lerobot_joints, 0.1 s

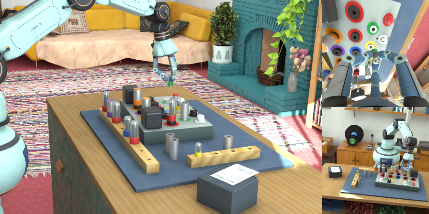R joints -17 48 57 -11 62 47, 667 169 175, 18 -9 -98, 88 -42 20, 15, tips 0 -16 146, 14 7 146, -14 8 146. Torso joints 311. Base. Camera -72 -1504 646, 37 88 -31, 92 -38 1
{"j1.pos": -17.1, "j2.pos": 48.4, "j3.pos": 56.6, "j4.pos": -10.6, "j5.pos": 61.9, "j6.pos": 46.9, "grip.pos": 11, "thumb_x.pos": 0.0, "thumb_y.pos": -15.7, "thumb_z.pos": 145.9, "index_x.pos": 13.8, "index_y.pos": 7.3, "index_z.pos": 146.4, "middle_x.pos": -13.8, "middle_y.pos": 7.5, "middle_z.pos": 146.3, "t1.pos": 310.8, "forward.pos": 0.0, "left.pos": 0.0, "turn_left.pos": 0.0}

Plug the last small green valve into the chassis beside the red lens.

{"j1.pos": -20.0, "j2.pos": 51.9, "j3.pos": 53.8, "j4.pos": -11.4, "j5.pos": 61.6, "j6.pos": 49.8, "grip.pos": 0, "thumb_x.pos": 0.0, "thumb_y.pos": -6.7, "thumb_z.pos": 141.6, "index_x.pos": -0.8, "index_y.pos": -0.6, "index_z.pos": 138.7, "middle_x.pos": 0.0, "middle_y.pos": 0.4, "middle_z.pos": 138.8, "t1.pos": 310.8, "forward.pos": 0.0, "left.pos": 0.0, "turn_left.pos": 0.0}
